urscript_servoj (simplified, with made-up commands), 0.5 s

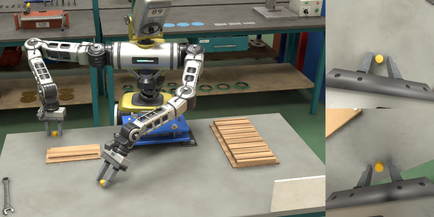R joints 69 101 -90 129 80 -71 34, 261 -400 14, 0 1 -100, -7 -100 -1, 42. L joints 75 -6 -89 44 77 -41 2, 615 -135 18, 42 -49 -77, -76 -65 0, 38. Torso joints 402. Base. Camera 1948 104 1002, -89 -1 -45, -2 100 1
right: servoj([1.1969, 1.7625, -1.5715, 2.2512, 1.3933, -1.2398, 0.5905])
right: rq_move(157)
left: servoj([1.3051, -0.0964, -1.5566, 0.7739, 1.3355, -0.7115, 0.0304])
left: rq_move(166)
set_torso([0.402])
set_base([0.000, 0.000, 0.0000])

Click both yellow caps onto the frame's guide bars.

right: servoj([1.2029, 1.7695, -1.5579, 2.2595, 1.4051, -1.2553, 0.5888])
right: rq_move(232)
left: servoj([1.3143, -0.0846, -1.5560, 0.7988, 1.3292, -0.7206, 0.0477])
left: rq_move(255)
